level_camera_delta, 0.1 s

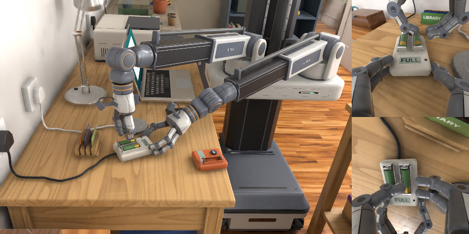R -125 559 835, 5 99 -11, -47 12 88, 15, tips 0 -16 130, 12 15 131, -12 15 131. L -54 583 844, -79 42 -46, -46 9 88, 69, tips 0 45 146, 12 -38 146, -12 -43 147. Camera 1343, 3 50 87, 100 -5 0

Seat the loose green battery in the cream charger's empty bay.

R505477493500500500501t500500500i500500500m500501501 L500500500500500500496t500498500i500500500m500504500
